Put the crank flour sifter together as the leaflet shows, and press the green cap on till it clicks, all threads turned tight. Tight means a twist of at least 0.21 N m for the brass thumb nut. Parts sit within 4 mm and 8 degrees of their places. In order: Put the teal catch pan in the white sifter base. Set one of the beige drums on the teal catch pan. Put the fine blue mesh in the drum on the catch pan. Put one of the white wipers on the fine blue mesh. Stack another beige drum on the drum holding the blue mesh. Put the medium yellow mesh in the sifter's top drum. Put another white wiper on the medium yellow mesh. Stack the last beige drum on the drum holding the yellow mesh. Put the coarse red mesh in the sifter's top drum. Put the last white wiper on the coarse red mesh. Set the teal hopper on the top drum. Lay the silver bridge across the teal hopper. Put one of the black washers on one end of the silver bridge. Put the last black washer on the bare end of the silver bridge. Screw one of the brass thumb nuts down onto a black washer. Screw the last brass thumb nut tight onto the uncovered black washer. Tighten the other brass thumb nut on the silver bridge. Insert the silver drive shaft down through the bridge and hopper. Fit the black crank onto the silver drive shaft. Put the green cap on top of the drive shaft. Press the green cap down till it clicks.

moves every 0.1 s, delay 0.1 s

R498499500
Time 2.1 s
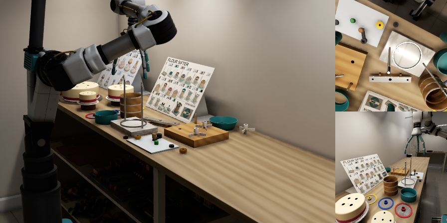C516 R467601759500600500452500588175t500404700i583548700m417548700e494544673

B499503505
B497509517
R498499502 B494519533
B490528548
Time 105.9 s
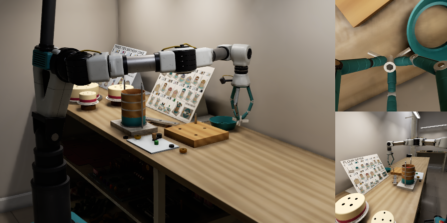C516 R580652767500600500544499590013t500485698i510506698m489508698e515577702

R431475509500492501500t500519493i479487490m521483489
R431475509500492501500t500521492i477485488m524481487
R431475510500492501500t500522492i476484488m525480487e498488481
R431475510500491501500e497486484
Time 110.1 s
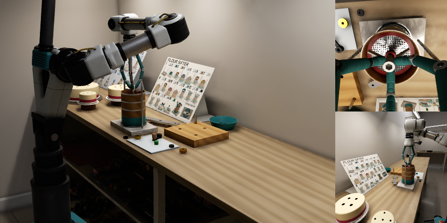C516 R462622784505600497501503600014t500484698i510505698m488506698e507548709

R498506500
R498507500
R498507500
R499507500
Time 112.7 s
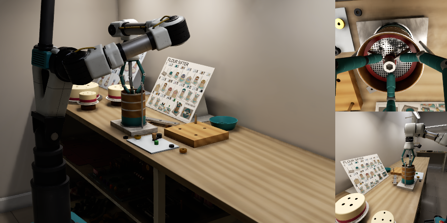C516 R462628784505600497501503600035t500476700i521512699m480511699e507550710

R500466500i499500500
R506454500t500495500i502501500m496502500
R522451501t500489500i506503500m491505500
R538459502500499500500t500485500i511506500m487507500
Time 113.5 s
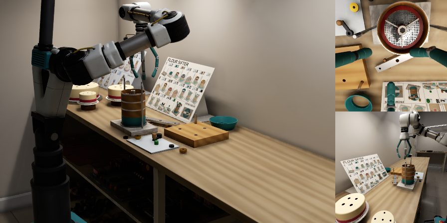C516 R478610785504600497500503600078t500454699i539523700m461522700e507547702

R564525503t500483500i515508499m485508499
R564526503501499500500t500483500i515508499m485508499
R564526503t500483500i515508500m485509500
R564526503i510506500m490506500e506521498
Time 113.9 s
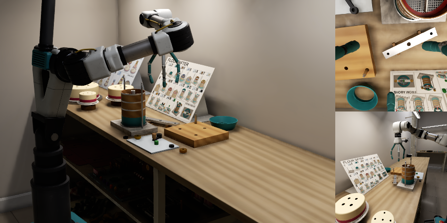C516 R501618786503600498499502600123t500431700i559534699m441534699e511556698

R564525503501499499500e505519500
R564525503501499500500e504517503
R564526504501499500500
R564526504
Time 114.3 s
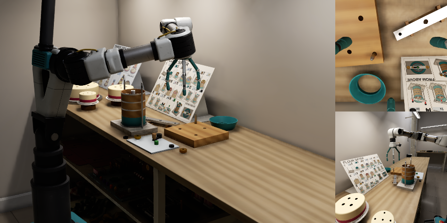C516 R523628788502600499498501600145t500421700i568539699m431539699e513562698

R564525504501499499500
R563525503501499499500
R564525503
R561527503500499500500e496517532
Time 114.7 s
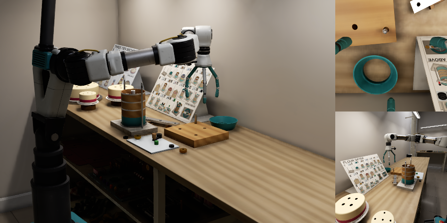C516 R545637789500600499497501600145t500421700i568539699m431540699e513569703

R555528503
R544529502501499499500
R526526501
R512520500
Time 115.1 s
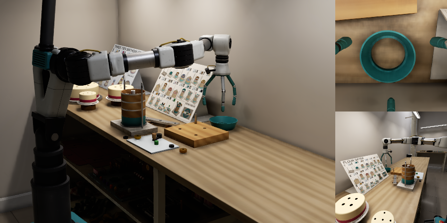C516 R565647790499600499496501600145t500421700i568539699m431540699e512574714

R502511500500500499500
hold
hold
hold
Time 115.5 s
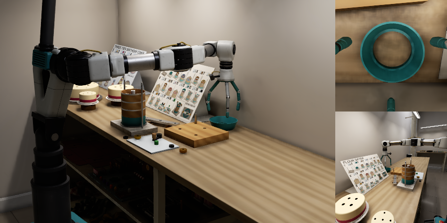C516 R569653790500600500496500600145t500421700i568539699m431540699e512578716

hold
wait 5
R497503500
R497511500
R497522500
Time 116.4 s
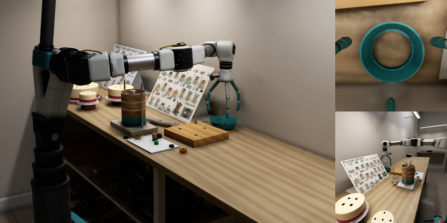C516 R568653790500600500496500600145t500421700i568539699m431540699e512578716

R497529500
R497528500
R497522500e499511503
R498512500
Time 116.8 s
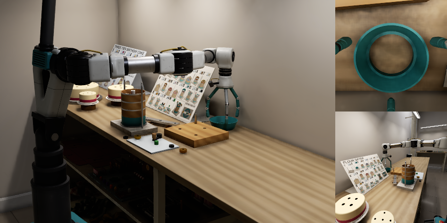C516 R568662790500600500496500600145t500421700i568539699m431540699e512582716

R498505499
hold
Rt500503500i497498500m503499500
Rt500508500i492496500m508496500
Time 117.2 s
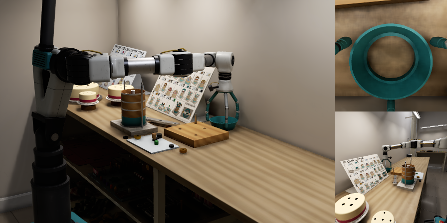C516 R568665790500600500496500600145t500421700i568539699m431540699e512583716

Rt500512500i489494500m511494500
Rt500512500i489494500m511494500
Rt500502500i497498500m503498500
Rt500506501i490493501m510494501
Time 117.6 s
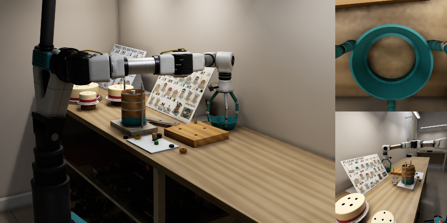C516 R568665790500600500496500600124t500431700i559534699m441534699e512583716

Rt500513501i481488501m518489501
Rt500518500i476486500m523487500
R498497500
R498492500m522487500
R497483500t500516501m522486500
R492468500
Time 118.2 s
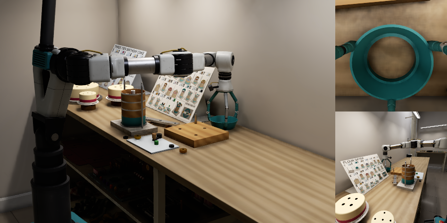C516 R568664790500600500496500600122t500433699i558534699m442534699e512583716

R485455499
R471448498e502474481
R458449497
R446455496
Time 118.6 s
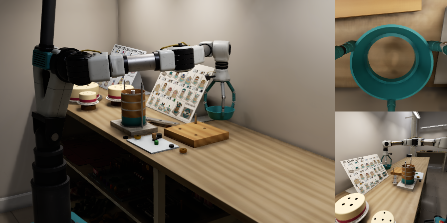C516 R562650790501600500496500600122t500433699i558534699m442534699e513577712

R438462496500500501500
R435466496e500482474
R433468496
R433469496
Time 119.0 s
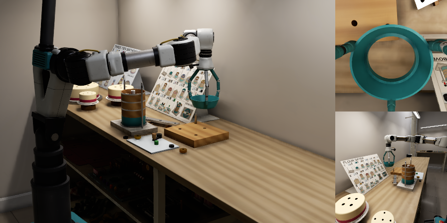C516 R542637788501600500496500600122t500433699i558534699m442534699e514569701

R433469496
R434469496
R433468496e496481494
R434468496
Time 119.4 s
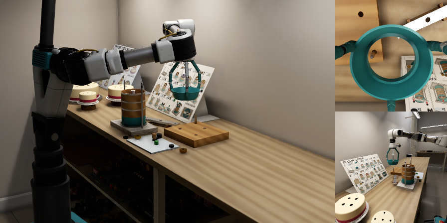C516 R520627787501600500496500600122t500433699i558534699m442534699e513564696

R434468496
R434469496
R434469496
R434469496e491475507
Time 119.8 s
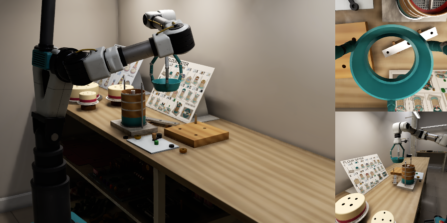C516 R498617786501600500496500600122t500433699i558534699m442534699e511556696

R433469496
R433473496
R433480496
R445502497
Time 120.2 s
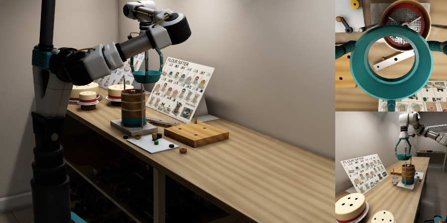C516 R475607784501600500496500600122t500433699i558534699m442534699e508547699

R458522497
R476531498e503508505
R489527499e504510502
R496516500
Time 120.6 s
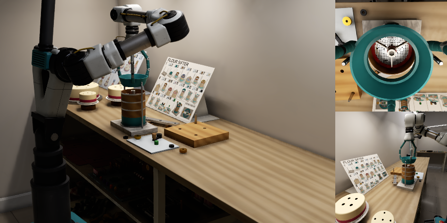C516 R462613784501600500496500600122t500433699i558534699m442534699e506545704

hold
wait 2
Ri478485500m522487500
hold
hold
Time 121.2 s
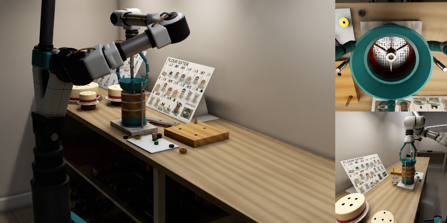C516 R462617784500600500496500600122t500433699i558534699m442534699e507547705

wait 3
R499503501
R499507501
R499511500
R499511500
R499509500
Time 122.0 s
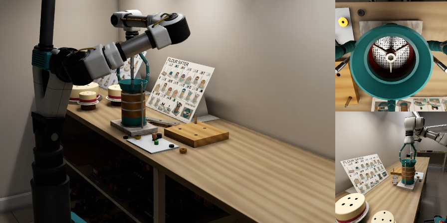C516 R462619784500600500496500600122t500433699i558534699m442534699e507548705

R499507500
hold
hold
R498500500
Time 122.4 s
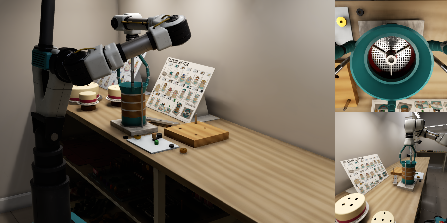C516 R462622784500600500496500600122t500433699i558534699m442534699e508550705

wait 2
Rt500508501i489493501m511493501
Rt500499500i500500501m500500501
Ri501500500m499501500
Rt500499500i501501500m499501500
Rt500498500i501501500m499501500
Rt500497500i502501500m498501500
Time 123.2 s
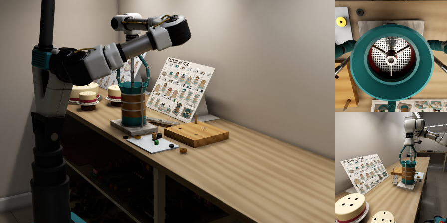C516 R462622784500600500496500600126t500430699i560535700m441536700e508550705

Rt500492500i507503500m493503500
Rt500492500i507504500m492503500
Rt500495500i505503500
Ri502501500
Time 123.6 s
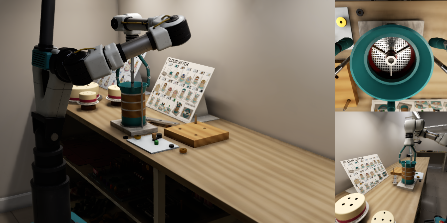C516 R462622784500600500496500600142t500422699i567539700m433539700e508550705

R499497500
R499493500
R498485500
R498475500
R498467501
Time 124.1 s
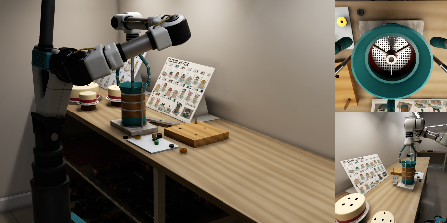C516 R462620784500600500496500600144t500422699i568539700m432539700e508549705

R499463501
R498467500e494485495
R498474500
R498484500
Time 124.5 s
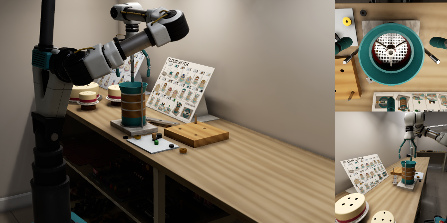C516 R462609784500600500496500600144t500422699i568539700m432539700e506544704

hold
hold
R498498500
hold
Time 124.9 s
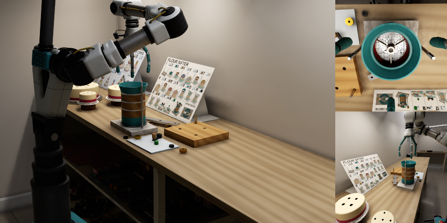C516 R462605784500600500496500600144t500422699i568539700m432539700e505542704

hold
B500499499
B498499491
B494499477
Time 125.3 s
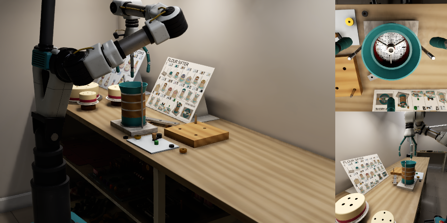C516 R462605784500600500496500600144t500422699i568539700m432539700e505542704

B489499460
B486499446
B484499436
B483499431
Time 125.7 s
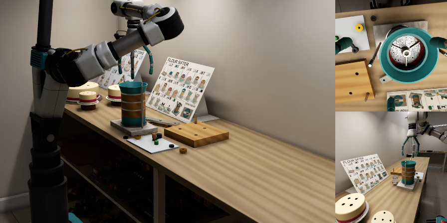C516 R465605771500600500507500600144t500422699i568539700m432539700e499542687

B482500431
R498499501 B483500435
B485499444
B489499457
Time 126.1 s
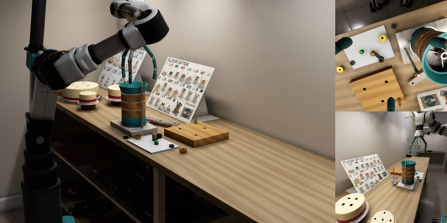C516 R468605747500600500526500596144t500422699i568539700m432539700e484542659

B493500472
hold
hold
hold
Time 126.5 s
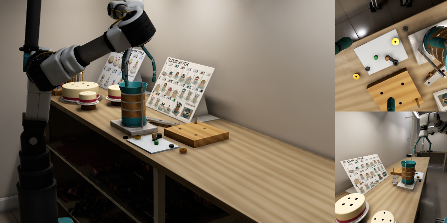C516 R467605737500600500535500594144t500422699i568539700m432539700e476542647

hold
hold
R499493501
R501488506t500504500i498499500m502499500
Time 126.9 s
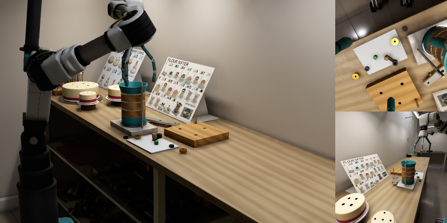C516 R468605737500600500535500594144t500422699i568539700m432539700e476542647

R507487520500502500500t500509500i493496500m507496500
R513490536500504500500t500513500i490494500m510494500
R520496551500505500500t500513500i490494500m510494500
R523500560500506500500t500513500i490494500m510494500
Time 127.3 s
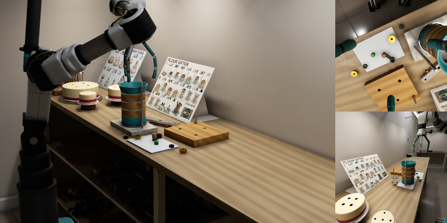C516 R470602742500600500536500593127t500431699i561535700m439535700e476540653

R524502563500506499500t500513500i490494500m510494500e504501558
R525504564500506499500t500513500i490494500m510494500e501503558
R525504564500506499500t500512500i490494500m510494500e498505559
R525507564501506499500t500512500i490494500m510494500e496508560
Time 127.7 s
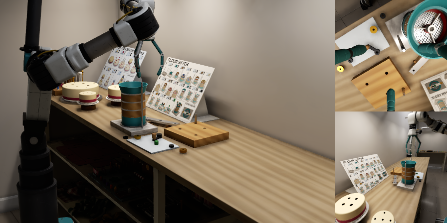C516 R478602763499600499543501590095t500449699i548528700m452528700e478540673

R525512562501506499500t500512500i490494500m510494500e495513560
R524519560501506499500t500505500i490494500m511494500e493517558
R522530555501505499500t500505500i495498500m505498500e493522553
R519541549501505499500i495498500m505498500
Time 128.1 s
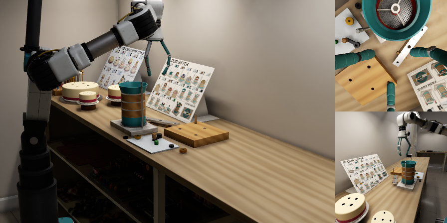C516 R487606784499600500549501587066t500463699i535520700m465520700e476544694

R515551539i497498499m503498499
R511558529501503499500t500507499i489493498m511493498
R506563518t500501500i499499500m501499500e504533518
R503565511t500498501i501501501
